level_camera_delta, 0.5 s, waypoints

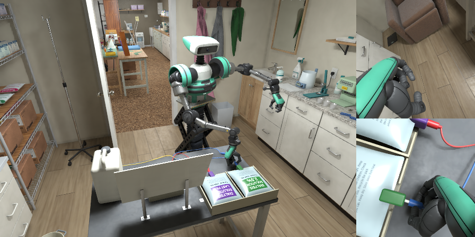R 364 919 1096, 55 80 -22, -83 54 -11, 2, tips 18 35 105, 19 57 107, 6 45 63, -10 43 56, -22 42 51. L 743 747 1535, -8 98 15, -44 -17 88, 14, tips 18 -26 106, 17 -68 108, 6 -43 75, -10 -40 66, -22 -39 59. Base. Camera 1754, -1 46 89, 100 2 0

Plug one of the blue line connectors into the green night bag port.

R504500486509515502498t504521488i505479486m500500500r500500500l501499500 L500500499t500500500i500500500m500500500r500500500l500500500 B500500500
